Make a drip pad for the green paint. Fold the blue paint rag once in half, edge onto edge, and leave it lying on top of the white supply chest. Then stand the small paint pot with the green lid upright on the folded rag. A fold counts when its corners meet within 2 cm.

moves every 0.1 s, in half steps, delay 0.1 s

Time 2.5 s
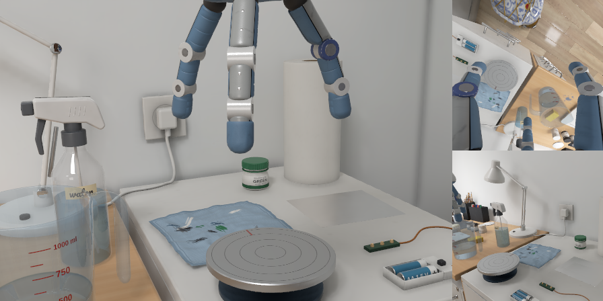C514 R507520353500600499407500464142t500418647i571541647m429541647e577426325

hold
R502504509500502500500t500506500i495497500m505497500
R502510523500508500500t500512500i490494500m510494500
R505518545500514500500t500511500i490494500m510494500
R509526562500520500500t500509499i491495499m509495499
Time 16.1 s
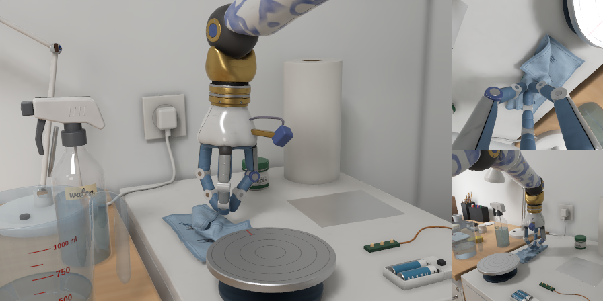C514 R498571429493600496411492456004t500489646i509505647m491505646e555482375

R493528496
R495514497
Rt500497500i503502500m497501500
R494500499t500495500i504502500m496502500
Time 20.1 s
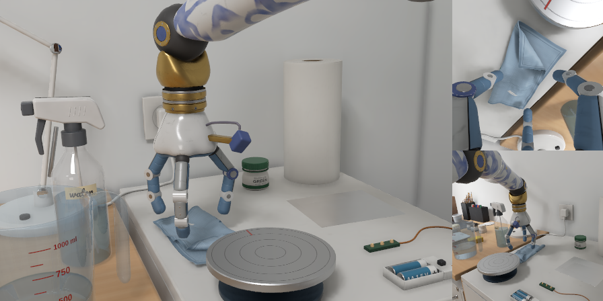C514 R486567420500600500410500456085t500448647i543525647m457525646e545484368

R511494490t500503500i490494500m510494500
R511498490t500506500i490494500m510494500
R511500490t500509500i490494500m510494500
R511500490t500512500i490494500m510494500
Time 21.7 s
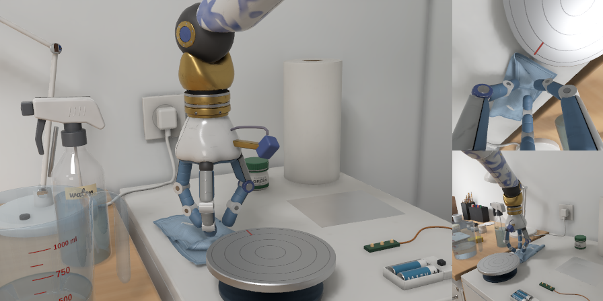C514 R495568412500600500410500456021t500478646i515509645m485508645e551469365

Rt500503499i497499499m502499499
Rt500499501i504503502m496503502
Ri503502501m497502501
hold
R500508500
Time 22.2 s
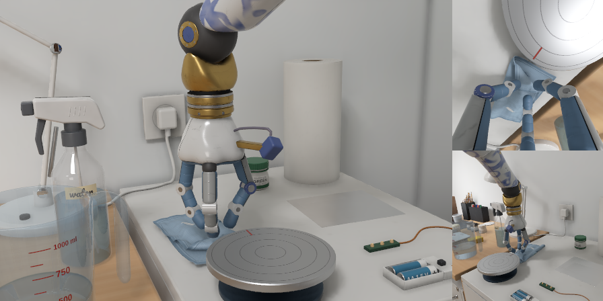C514 R495568412500600500410500456026t500478646i518511646m482510646e551468365

R500518502500498498500
R500526502
R500526500
R500518500
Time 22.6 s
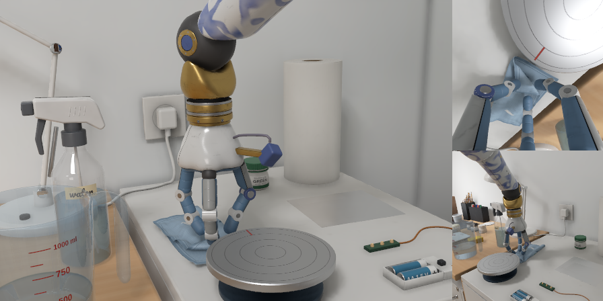C514 R495572412501600500411500455027t500478647i519511646m481511646e550471366

hold
hold
R502500500t500501500
Rt500505500i496497500m504498500
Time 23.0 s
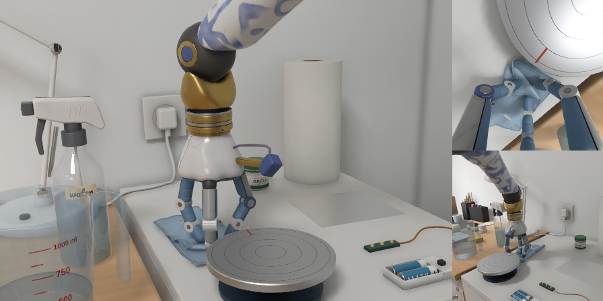C514 R495574412500600500411501455027t500478647i519511647m481511646e550472366

hold
Rt500505500i496497500m504498500
Rt500505500i496497500m504497500
Rt500505500i496498500m504497500
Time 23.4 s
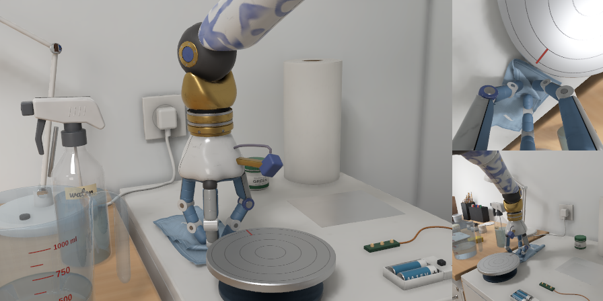C514 R495574412500600500411500455017t500484647i514508647m485509647e550472366

Rt500505500i495498500m504497500
Rt500505500i495498500m504498500
Rt500505500i495497500m504498500
Rt500505500i495497500m504498500
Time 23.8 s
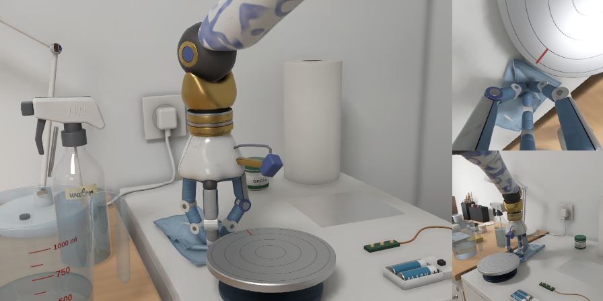C514 R495574412500600500411501455005t500491647i509505647m490506647e550472366

Rt500505500i495497500m505497500
Rt500505500i495497500m505497500
Rt500506499i494496499m505497499
Rt500507499i493496498m506496499
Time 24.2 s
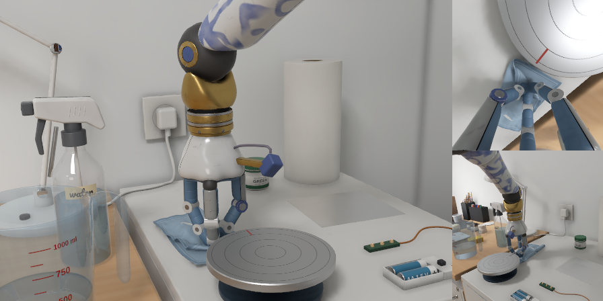C514 R495574412500600500411501455000t500493648i507504649m493504648e550472366

Rm507496499
Rt500506497i492495496m507496497
Rt500511494i487491492m512493492
Rt500515492i482489489m516490489
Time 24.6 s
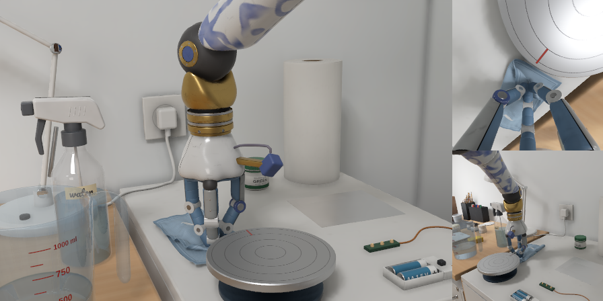C514 R495574412500600500411501455000t500495649i505504649m494504649e550472366

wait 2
R500490500502502500500t500517491i479487486m519488487
R500480500502506500500t500521488i475484481m524485482
R500474500502510500500t500508493i487491488m512492489
R500476502504514501500t500480500i511505497m489506498
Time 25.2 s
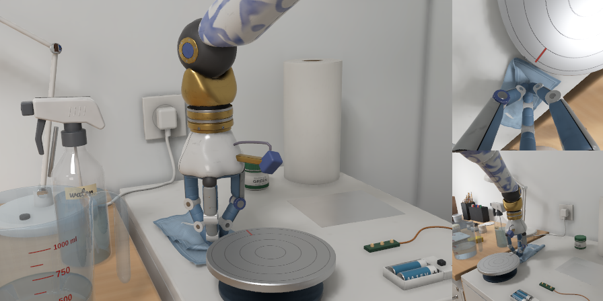C514 R495571412500600501409501458000t500495648i505504649m494504648e550469365

R499482504506518501500t500465500i529515498m473515499
R499488504505520503500t500468500i529517500m471517500
R499492504505520503500t500480498i522513500
R499496504506520501500
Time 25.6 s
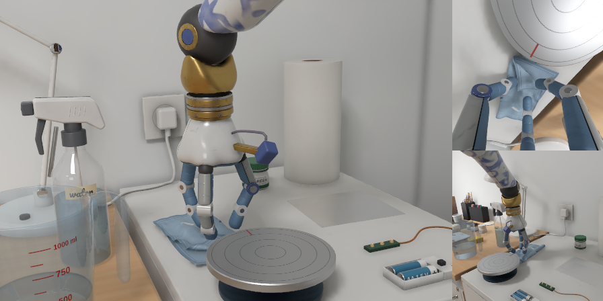C514 R495568413499600505405500470054t500463648i529517647m471517647e550466363

R499498504506518501500
R499500504506516501500i502501500
R500500502504516501500
R500500502504514501500
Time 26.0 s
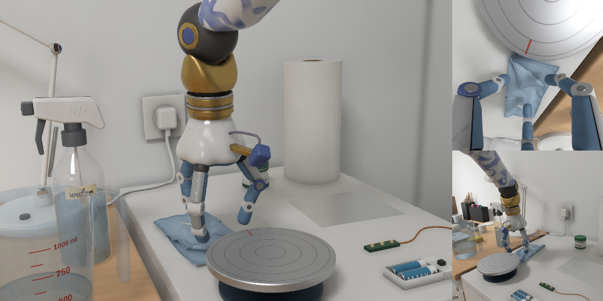C514 R495568414499600509402501482066t500459646i535521646m464521646e549466361

R500500502504512501500
R500500502504510501500
R500500502502508500500
R501500502502506500500
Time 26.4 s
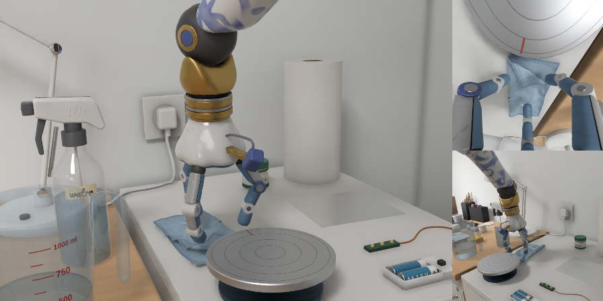C514 R495568414499599511400500491067t500459646i536521647m464521646e548465360

R502500500502506500500
R500500500
R500502500500502500500
R500504500500502500500
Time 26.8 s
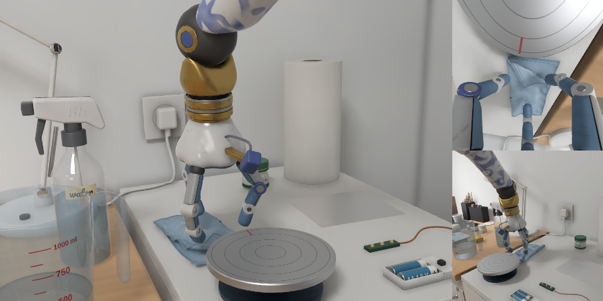C514 R495568415499599512400500494067t500459646i536521647m464521646e548465360

hold
R500504500
R500508500
R500512500
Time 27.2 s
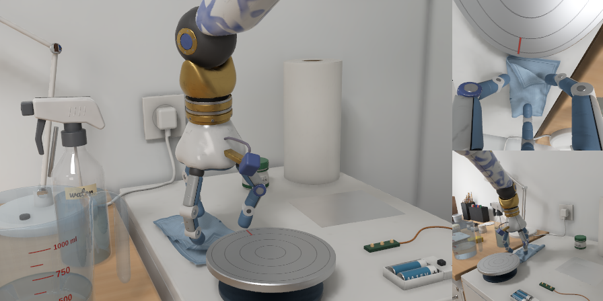C514 R495569415500599512400500495067t500459646i536521647m464521646e547466360

R500516500
R500520500
R500518500
R500514500
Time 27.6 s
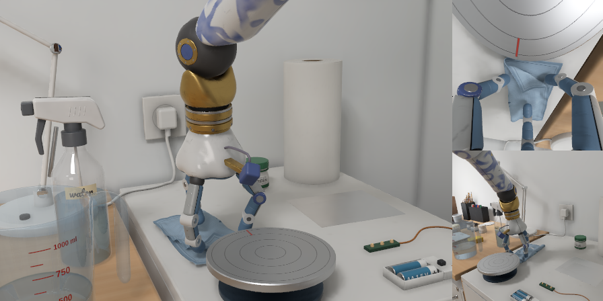C514 R495573415500599512400500495067t500459646i536521647m464521646e547468360

R500508500
Rt500502500i498499500m502499500
R499502498502498500500t500510498i488493497m512493497
R497502497502496500500t500521494i474485491m526485491
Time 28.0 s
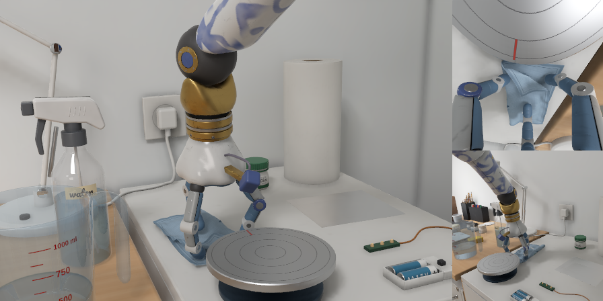C514 R495574415499599512400500495064t500460646i535520646m465520646e546468361

R497500495502494499500t500531488i463478480m537479480
R497500495502494499500t500525490i471483484m529483484
R497498495502494500500t500486506i518510508m483510508
R497498497502494500500t500475510i527517513m474516513
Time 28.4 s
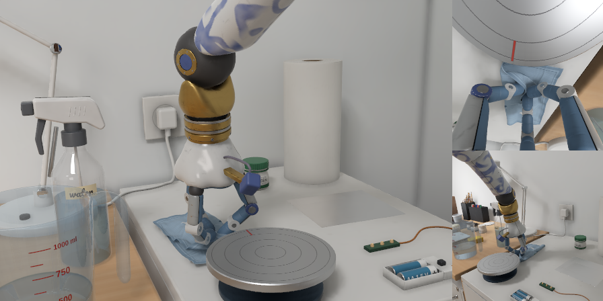C514 R494574414499599514400500490004t500485639i507503636m492503636e546468360

Rt500476508i528518511m474516511
Rt500492501i511507503m489507503
Rt500501500
Rt500503499m501500500
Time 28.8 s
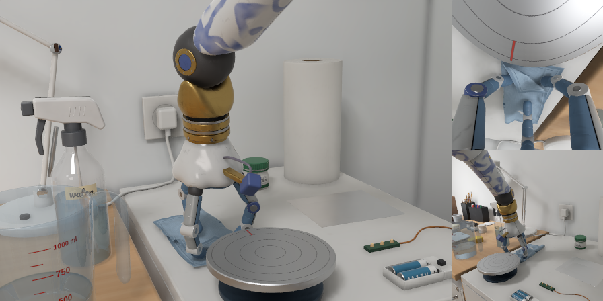C514 R494574413499599514401500489055t500464647i530517646m469518647e546467359

R500500500500500502500t500501500m501499500
R504502501500502508500
R504504501501502513500i501500501
R504504501502502509500
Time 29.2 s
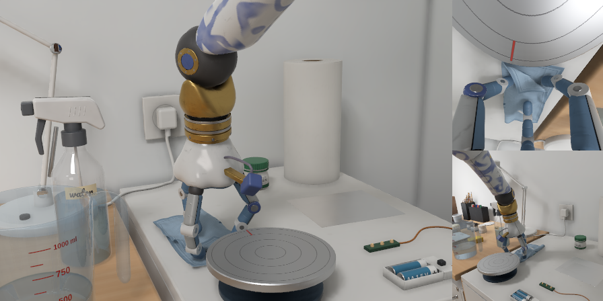C514 R494574413494599514401495490053t500465647i530517646m470517647e548466360

Ri500500501
R500502500502498500500
R499502498502494500500t500503500i498499501m502499500
R497502497504492501500t500508498i492495498m509495497
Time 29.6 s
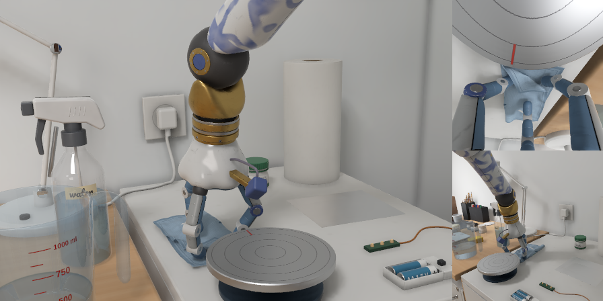C514 R494574413492599515401494489053t500465647i529517646m470517647e549465360

R497504497504492501500t500518494i480488492m522488491
R497502495504492501500t500528488i468481482m533481482
R497500495504492501500t500526488i470483481m530482481
R497498495503492503500t500488505i513508507m486508507
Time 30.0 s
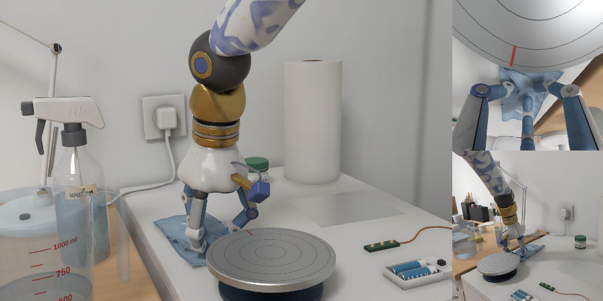C514 R493574412490598517402493482000t500489639i506503636m495503636e549464359

R497500497503492503500t500480509i522513511m478513512
Rt500479508i524514511m476514511
Rt500493502i510506503m490506503
Rm499501500
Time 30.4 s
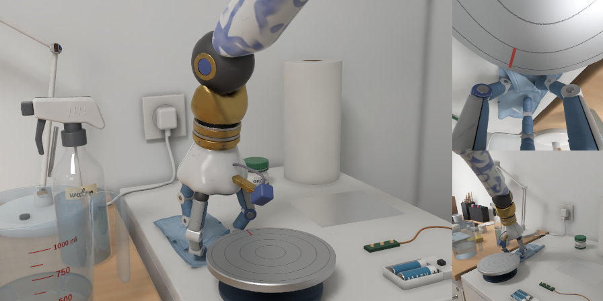C514 R492574412488598518403492479042t500471647i523513646m473516648e549463359

R500500500t500499499i503502501m502499499
hold
hold
Rt500501500m501499500
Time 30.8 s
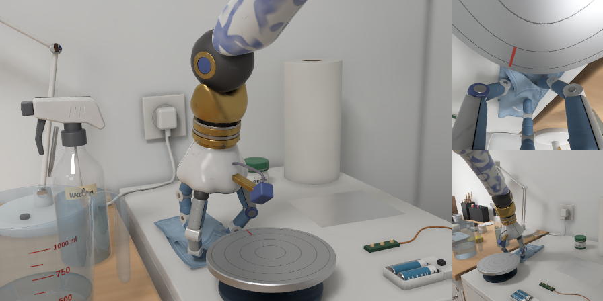C514 R492574412488598518403492479041t500471646i524514646m475514647e549463359

hold
Rt500498500i506503501m498501500
R500500502491500494500i506504501
R499498504481502487500i507504501
R499500506475502484500
R499500504475502485500i500500499
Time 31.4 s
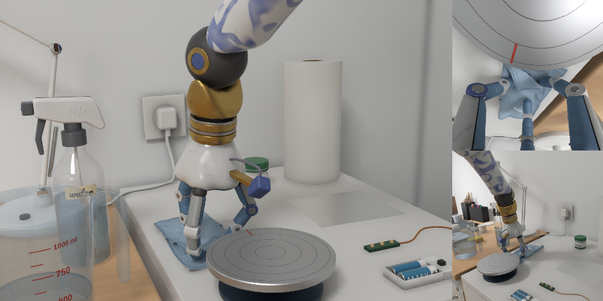C514 R492574412494599510402496480048t500469646i530517647m473515647e549469363

R500500502484500490500i497498499
hold
R500500500
Rt500501500m502499500
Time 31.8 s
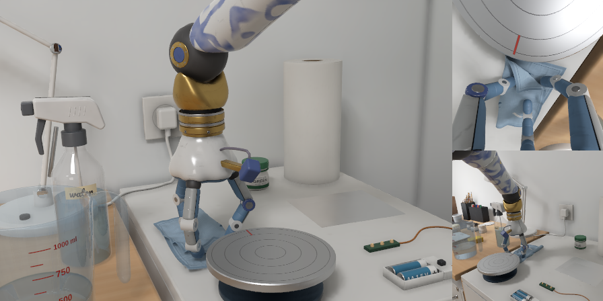C514 R492574412500600500402500480047t500469646i528516646m473516647e548474365

Ri498499499m503498499
R500500498t500506499i492496498m508495498
Rt500510497i487493496m513493495
Rt500511497i487492496m513493495
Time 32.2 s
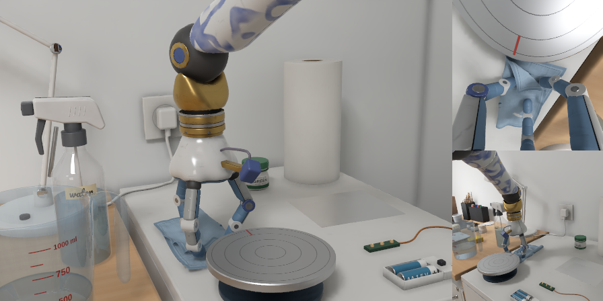C514 R492574412500600500402500480037t500472646i524514645m478513645e548474365

Rt500509497i490494496m510494496
Rt500506499i493496498m507496498
R500498498t500505499i495497499
Rt500504500m504498500
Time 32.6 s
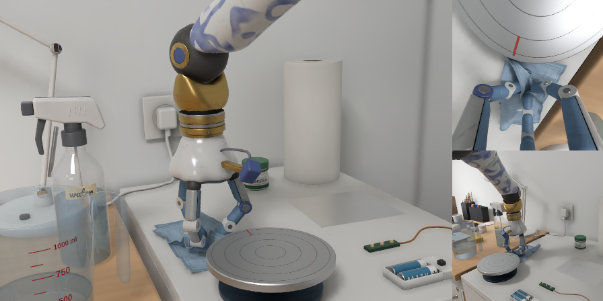C514 R492574412500600500402500480011t500483643i511507641m490506641e548474365

R500498498t500503500i497498500m503498500
Rt500503500
Rt500503499i497498499m503498499
R500498498t500504499i496498499m504498499
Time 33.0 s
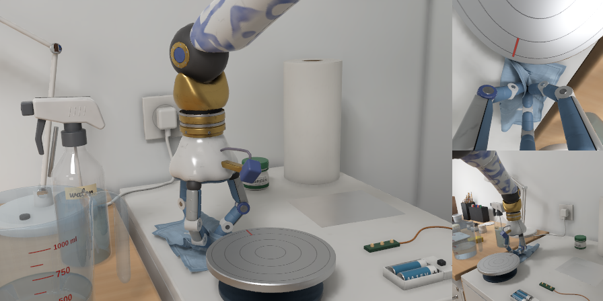C514 R492574412500600500402500480002t500488642i508504641m494503641e548473365

Ri496498499
R500500498t500503500m504498499
R500500498t500504499
Ri496498498m504497498
R500498498t500504499m505497498
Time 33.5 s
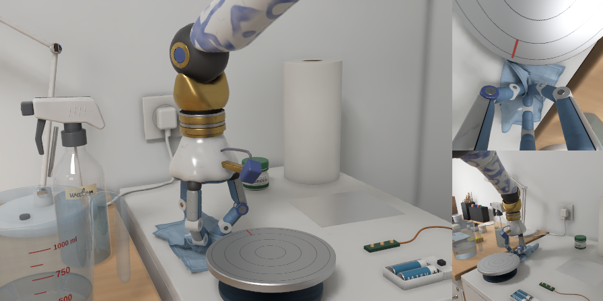C514 R493574411500600500402500480001t500489644i507504642m495504642e548473365

Ri495497498
Rt500505498
R500500498m506496497
Rt500506498i494496497
R499498498
hold
Rt500507497m507495496
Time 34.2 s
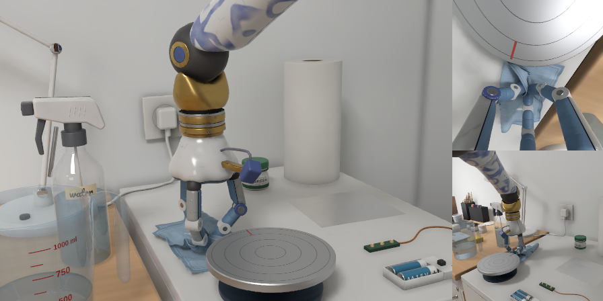C514 R492574411500600500402500480000t500490644i506504643m495504643e548473365

Ri493496496
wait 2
R499492496500496500500t500508496i492495495m509494494
R498484491500490500500t500509496i491494495m510493494
R496478484500484500500i490494494
R494478482500480500500t500509495m510493493
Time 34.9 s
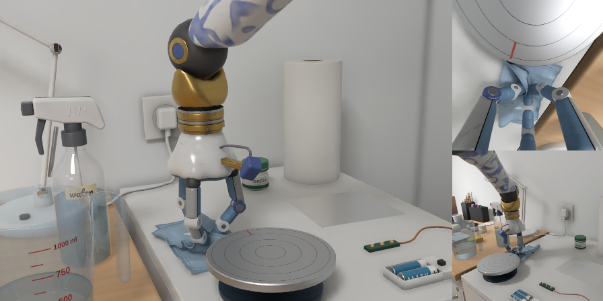C514 R492571410500600500403500475000t500490645i506504643m495504644e548470364

R492484475500476500500t500510495m511493493
R491490469498476500500
R492496467498476500500
R496502468500478500500
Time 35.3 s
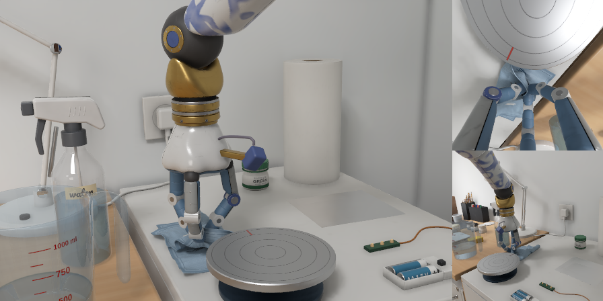C514 R490569403500600500409500458000t500490645i506504643m495504644e549467362

R495506472500480500500
R496508476500484500500
R497512481500488500500
R498512483500492500500
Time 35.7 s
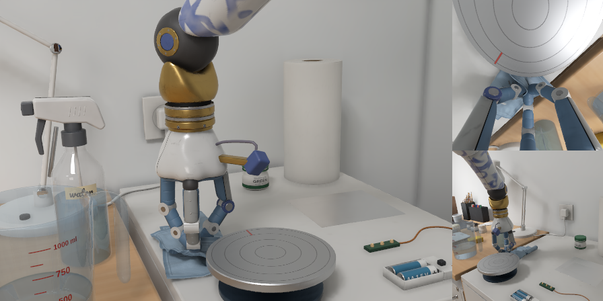C514 R489570399500600500415500448000t500490645i506504643m495504644e548465360

R499508489
hold
hold
R500498500
R500496500t500506497i494496497m506495496
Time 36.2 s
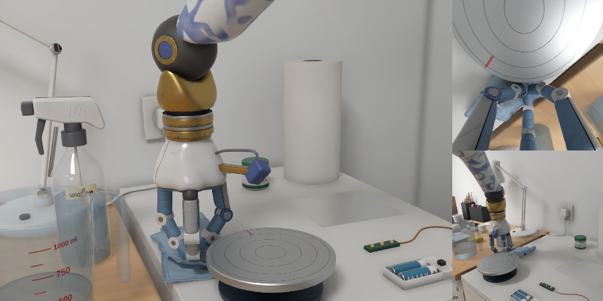C514 R489571397500600500416500446000t500490645i506504643m495504644e548466360

R500492500t500498500i503501501m497501500
R502490500t500495502i507503503m492503503
R502486500t500491502i511506503m488506503
R500482502t500495501i506504502m493504502
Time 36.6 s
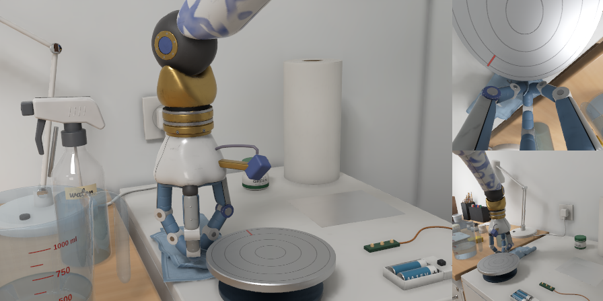C514 R489569397500600500416500446012t500485647i512507646m488507646e548464360

R499476506t500492500i508504501m492505501
R499472514t500490500i510505500m490506500
R497474530500504500500
R493480546500510500500t500494500
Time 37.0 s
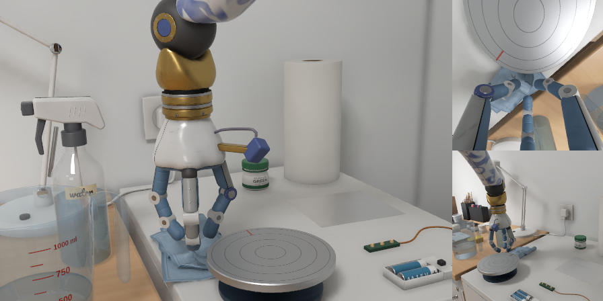C514 R489564400500600500415500447035t500474647i522512646m478513646e549464360

R492492556500516500500i502502500
R489502559500518500500
R489506559500518500500
R490506555500516500500
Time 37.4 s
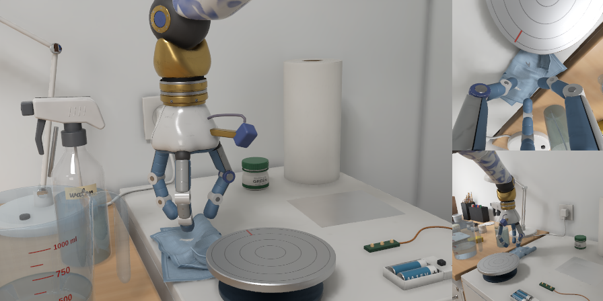C514 R486564412500600499410500457040t500472647i524514646m476514647e547474365

R493504544502512500500
R494504532502510500500
R496502517
R499500506
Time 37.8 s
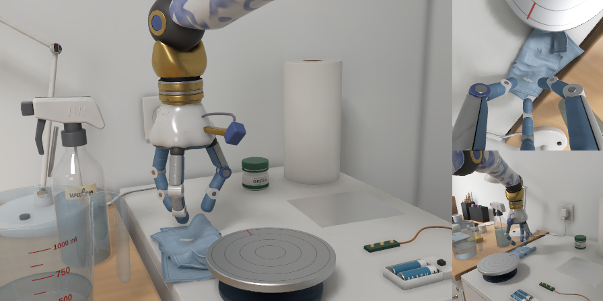C514 R485565419500600500407500464040t500472647i524514646m476514647e545483367

hold
hold
R506508493
R510518486
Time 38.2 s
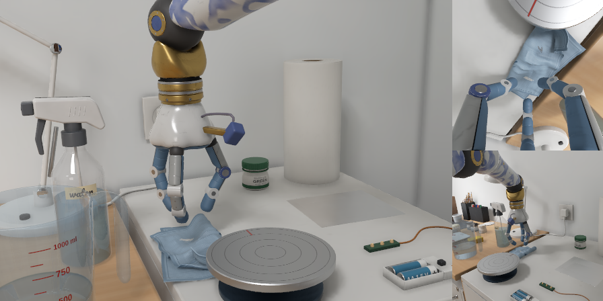C514 R485565419500600500407500464040t500472647i524514646m476514647e545482367

R512530484
R512536486
R508534492
R503526497
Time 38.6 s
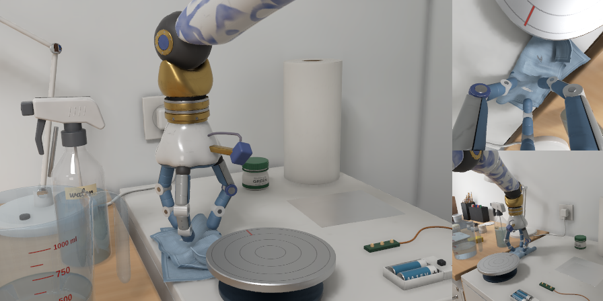C514 R488572416500600500407500464040t500472647i524514646m476514647e546480367

hold
R500504500
hold
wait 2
R500502498
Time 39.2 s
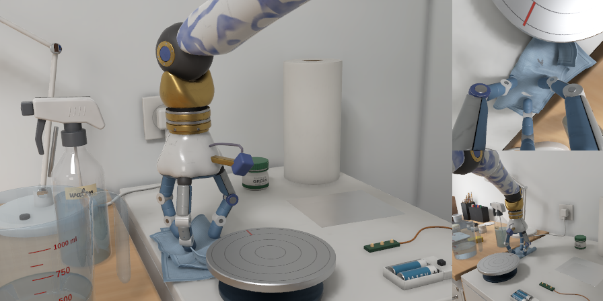C514 R488574416500600500407500464040t500472647i524514646m476514647e546481367

R500504498
R500506500
hold
R500504500
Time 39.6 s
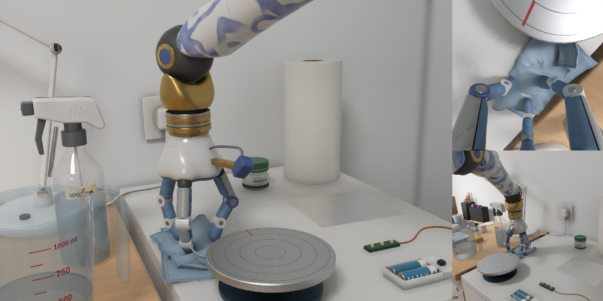C514 R488575416500600500407500464040t500472646i524514646m476514647e546482367

hold
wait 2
R502504507
R503504519
R505504530
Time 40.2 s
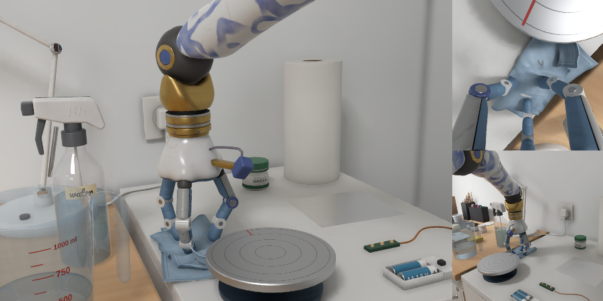C514 R488575416500600500407500464039t500473646i524514646m476514646e546483368

R504502534i501500501
R504504534
R502504533m500500501
R502504525
